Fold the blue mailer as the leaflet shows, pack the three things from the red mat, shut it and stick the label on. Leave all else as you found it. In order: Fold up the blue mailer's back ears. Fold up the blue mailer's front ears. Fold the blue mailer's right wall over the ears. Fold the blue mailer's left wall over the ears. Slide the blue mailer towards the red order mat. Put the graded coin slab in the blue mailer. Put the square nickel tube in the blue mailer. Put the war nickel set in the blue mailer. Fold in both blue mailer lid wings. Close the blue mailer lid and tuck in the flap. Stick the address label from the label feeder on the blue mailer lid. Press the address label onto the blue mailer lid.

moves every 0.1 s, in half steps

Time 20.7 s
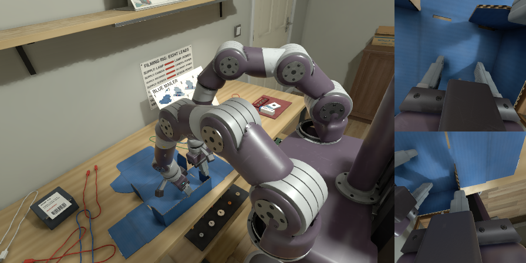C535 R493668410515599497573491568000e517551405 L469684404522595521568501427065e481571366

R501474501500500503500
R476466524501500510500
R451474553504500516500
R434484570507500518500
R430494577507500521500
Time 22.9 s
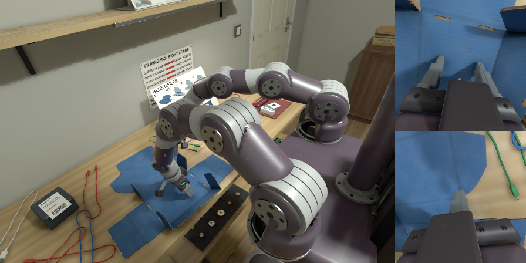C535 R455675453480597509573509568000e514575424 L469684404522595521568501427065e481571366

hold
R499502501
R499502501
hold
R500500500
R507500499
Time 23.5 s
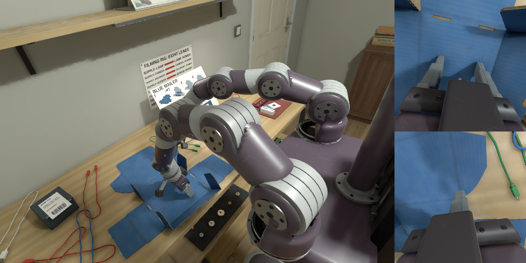C535 R455675453480597509573509568000e514575424 L469684404522595521568501427065e481571366

R513500496
R513500493
R511498491
R510494490
R508488489
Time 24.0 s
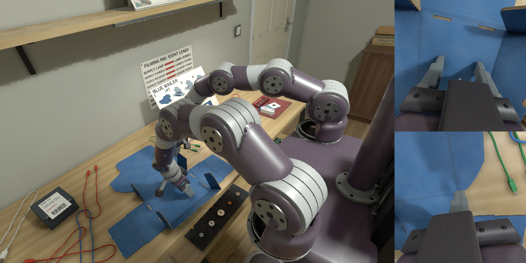C535 R458674451479597510573509568000e515571424 L469684404522595521568501427065e481571366

R511482486
R515480484
R520476480
R525478472
R532480464497500497500
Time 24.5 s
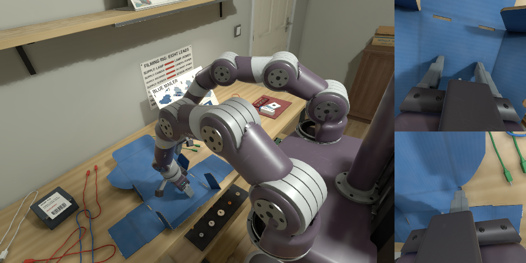C535 R461668447478597510573509568000e516561421 L469684404522595521568501427065e481571366

R539484460
R542492457497500497500
R542502454
R541510456496500496500
R536516463
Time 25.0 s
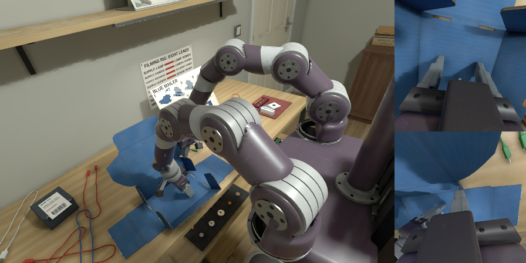C535 R471664436478597509573510568000e520551416 L469684404522595521568501427065e481571366

R531522469497500497500
R525524474
R515524484
R510524490499500499500
hold
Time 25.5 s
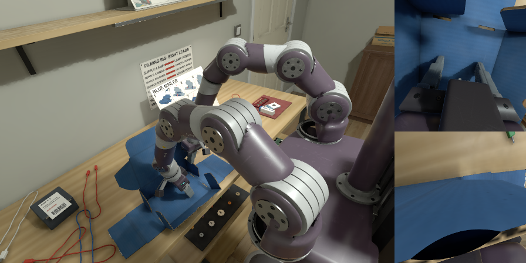C535 R477667429479597508572510568000e520551414 L469684404522595521568501427065e481572366

hold
R496512504
hold
L503520497
L501498499
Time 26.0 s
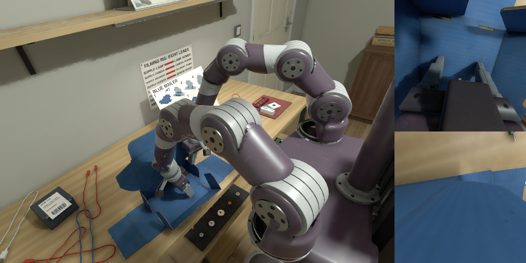C535 R478668429479597507573511568000e520551414 L469684404522595521568501427065e481571366

L499470496499502499507
L484438485494502506500
Re503514500 L471420466489502514500
L463422449485502519500
L457430438480500520500
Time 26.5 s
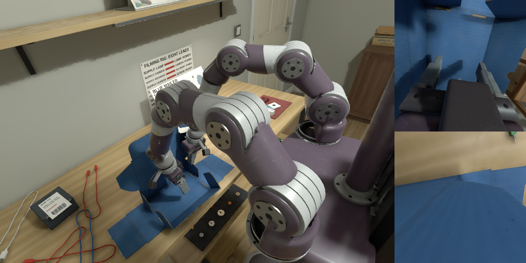C535 R477668429479597507573511568000e521551413 L463669397514598514567501425072e483556362

L460446427482500519500
L467462414483500514500
L475476405486500511500
L481488403490500510500
L481502411
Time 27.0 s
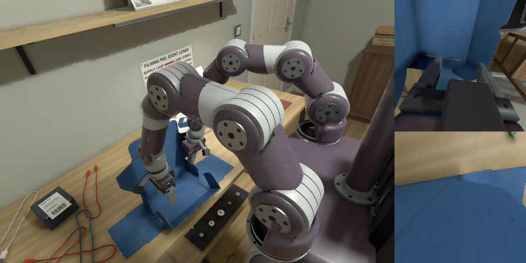C535 R477668429479597507573510568000e521551413 L455660375502600503566501425072e483544351

L477512427494500503500
L474524455
L474530486
L480522506
L483510514
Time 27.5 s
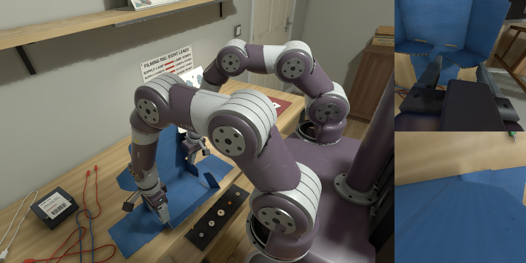C535 R477668429479598507573510568000e521551413 L449665365501600500566500425073e477548347

L483502520
L479502524
L476504527
L476506530
L476510530
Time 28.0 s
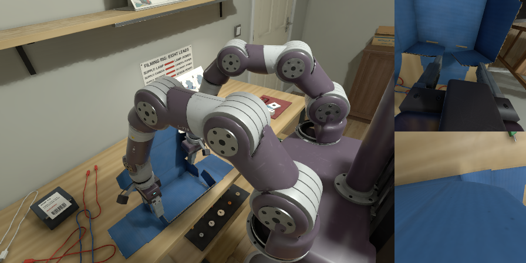C535 R477668429479597507573511568000e521551413 L443665371501600499566499425072e476551350

L476514527
L480514523
L485514519503498503494
L489514517
L492514514
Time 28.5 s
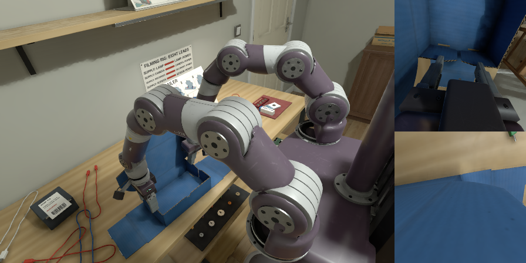C535 R477668429479597507573511568000e521551413 L438667377501600500567499426066e474556353

L494512509
L497514506
hold
hold
hold
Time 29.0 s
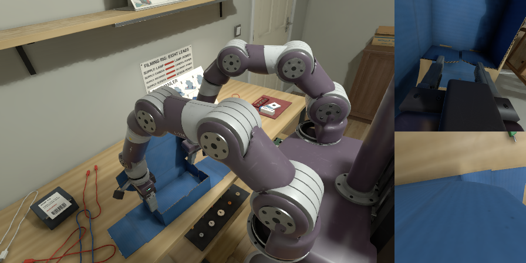C535 R477668430478597508572511568000e521552413 L437668378500600500567500426065e473557354

R514490497500500497500
R532472496499500493500
R557470505494500483500
R582480516490500473500 L503514500
R589494529490500473500 L506516503
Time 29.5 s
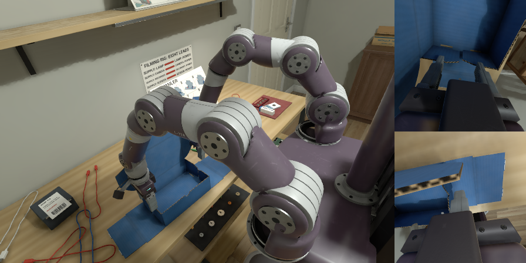C535 R492662431492600503573504568000e526545415 L437668378499600501567501426065e473557353

R589506540493500479500 L510516507
R581520552496500487500 L516516510
R571530562 L517518511
R568534565 L516518510
R564536560 L513518510
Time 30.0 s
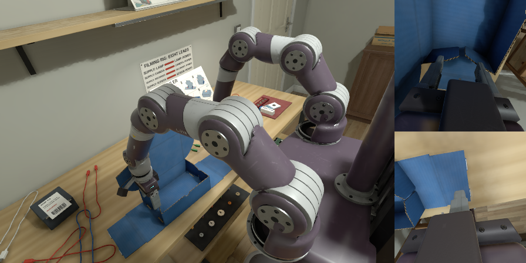C535 R512669445499600500573501568000e532547428 L440668381499600501567501426067e475556355

R550544546 L509518506499500499500
R531554531 L506518503
R514550517
R504540507
R501522501
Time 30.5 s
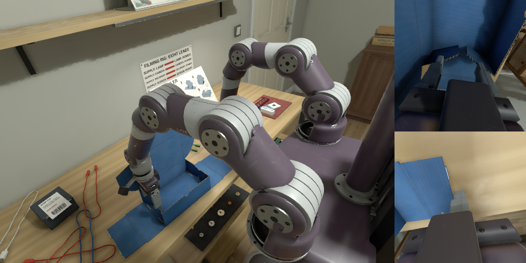C535 R518681451500600500573500568000e534557436 L440668381499600500567501426067e475557356

hold
R500500500
hold
R499502501
R496512501
R492522500
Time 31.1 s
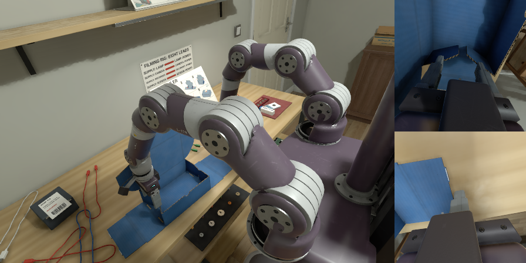C535 R518682451500600500573500568000e533559437 L440668381499600500567501426067e475557356

R494522500
R497516500
R499514501
R497514500
R494508494
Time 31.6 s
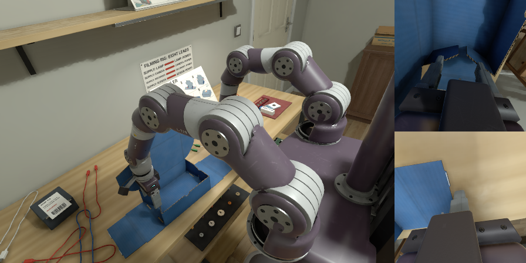C535 R517686451500600500573500568000e532563437 L440668381499600500567501426067e475557356

R490508490
R489506489
R490504490
R490496493500502500500
R493486496
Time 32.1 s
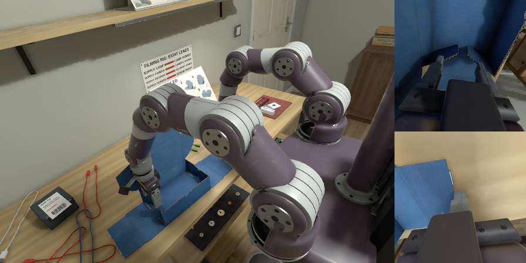C535 R516686449500600500574500568000e531563436 L440668382499600500567501425067e475557356

R494474497
R491464494
R486460489
R481460485499500501500
R477464480494500506500
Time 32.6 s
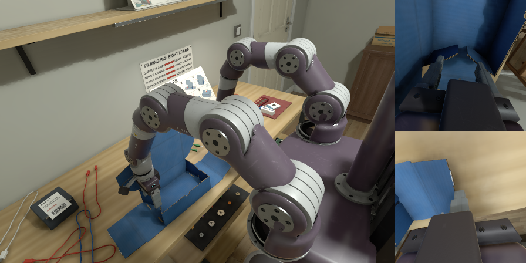C535 R514677448500600500574500567000e531555433 L440668382499600500567501425067e475557356

R474472478490500510500
R469480472487500513500
R462488465485500516500
R453502459483500520500
R452518461485500519500
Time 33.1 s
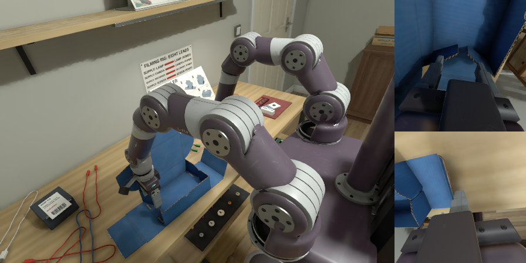C535 R506673440488599489573516566000e534552430 L440668382499600500567501425067e475557356

R469532475489500514500
R487548490493500507500
R496554496
R496544499
R496520496
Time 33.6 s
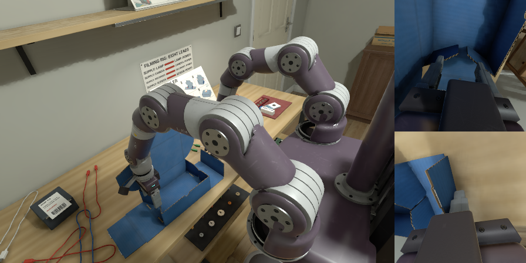C535 R502684437483597484572524566000e532564430 L440668382499600500567501425067e475557356

R494494494500500503500
R490472493
R486460489
R479452482
R472448475500500500500
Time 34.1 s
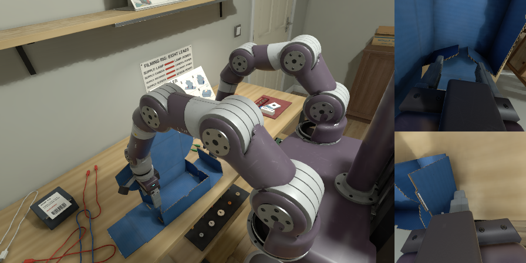C535 R500677435482597484572524565000e532557428 L440667382499600501567501425068e475556356

R469452472
R469460472501500499518
R467470471503500497500
R464480468503500497526
R464492468
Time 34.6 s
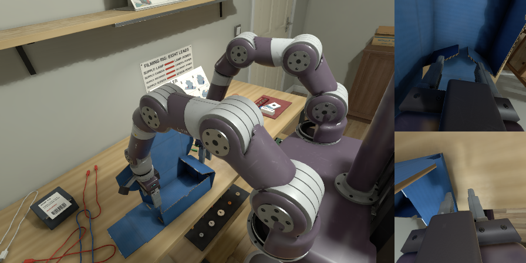C535 R492666428484598486572521566038e529549421 L440668382499600501567501426065e475557356

R464502468500500500520
R464508468
R463508466
R476508476
R490504490
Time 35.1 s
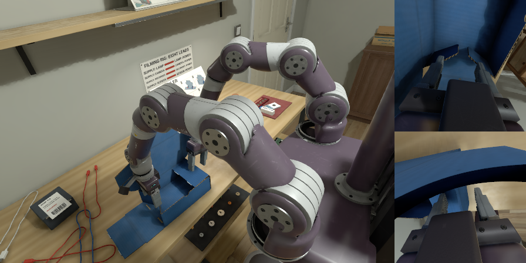C535 R484667421484598485572521566057e524551416 L440668382499600501567502426066e475557356

R499500499
hold
hold
hold
R493506493504500496500
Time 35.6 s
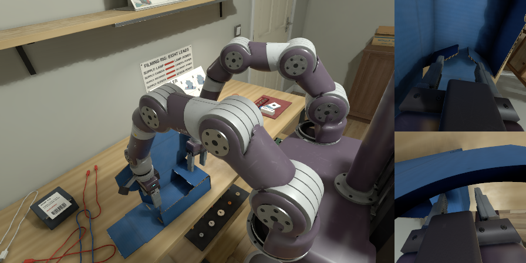C535 R483667420484598486572521566058e524551416 L440668382499600501567502425066e475557356

R484512487508498494497
R484516487513500493500
R487516490516502496488
R491518497520502500500
R494520506523502503495
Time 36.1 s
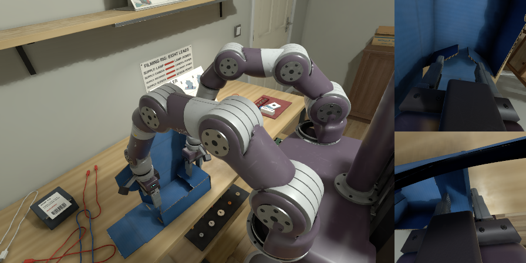C535 R480671418487599499573510567040e518553410 L440668382499600501567501425066e475557356

R493520510516500510500
R494520511510498515494
R494522514507498518500
R493522516506498517495
R494520517507498516500
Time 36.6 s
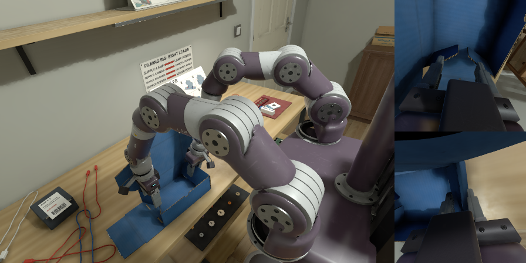C535 R479677422474596507571514569030e517556410 L440668382499600501567501425066e475557356

R493518513509498517494
R496512510514500511500
R496510510521504504500
R499512510527508501500
R500512508531508500500
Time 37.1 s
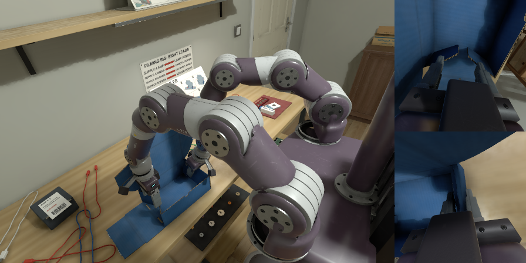C535 R477679424467591525572507569025e514559406 L440668382499600501567501426066e475557356

R504510510528506497490
R506510511523504491493
R503510508515502490490
R503510506508502494480
hold
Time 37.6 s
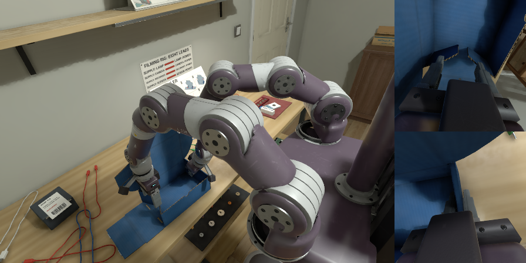C535 R478680425471588537573496568015e511562401 L440668382499600501567501426066e475557356

hold
hold
hold
hold
hold
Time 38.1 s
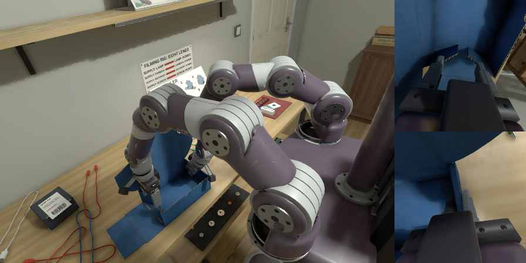C535 R478680426471588537573496568014e511562401 L440668382499600501567501426066e475557356

hold
hold
hold
hold
hold
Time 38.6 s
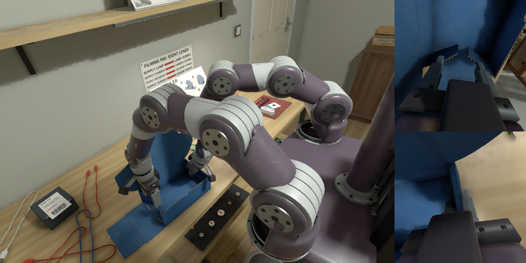C535 R478680426471588537573496568013e511562401 L440668382499600501567501426066e475557356

hold
hold
R499510501504500496508 L501496490499490499500
R499516501 L496478484499478499497
R501520499504502496508 L484468482499470499500
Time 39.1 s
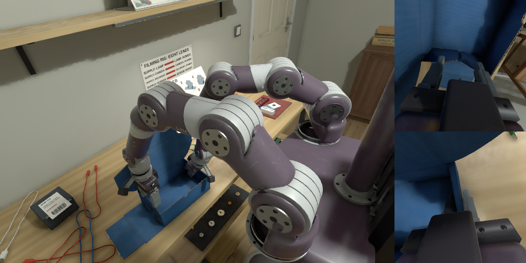C535 R478681426471588538573495568016e511563401 L439665380499600500574501433063e475555355

R504522499 L481470476499466499497
R504524499503500500508 L477482472500464500500
R503526500 L473492471500464500497
R503526500 L471498469500464500500
R504528501 L473498468500464500497
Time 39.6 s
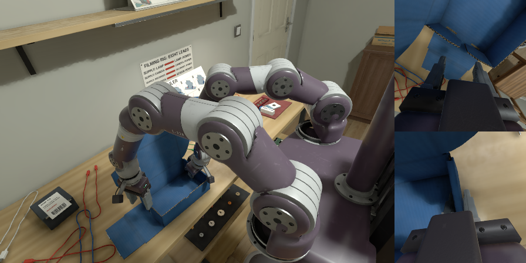C535 R478683425473589536574495567016e510564401 L432662372500600500593500462055e472553349

R503528503 L474498469500464500500
R503528503 L476500470500466500497
R503526503507498501500 L480502472499466499500
L484504473497464500497
R503526503 L487504476499464501500
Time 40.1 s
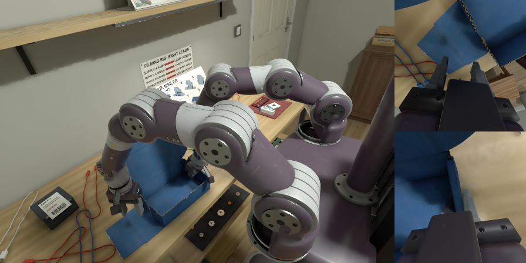C535 R478683425474590536574495568016e510564402 L427662364500600500600500495049e469554344

L490506476500468500497
L494506480500472500500
L494504486500478500497
L496502493499488501500
L499500499499496501497
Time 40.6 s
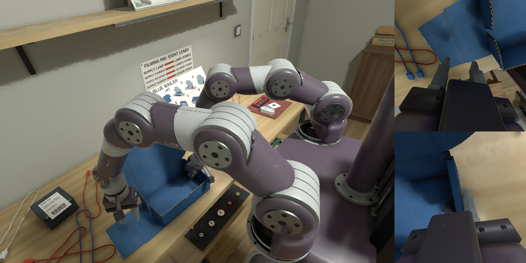C535 R478683425474590536573495568016e510564402 L425663359499600500599501515040e468554342

hold
L501500501500500500497
hold
L500500503499502499497
hold
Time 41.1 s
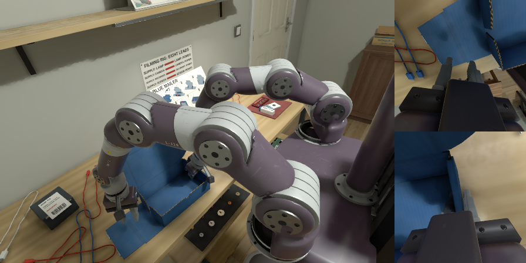C535 R478683425474590536573495568016e510564402 L425663360500600500599500515034e468554342

L499500501500500500497
hold
L500500500500500500497
hold
R503528503 L500500503500500500497
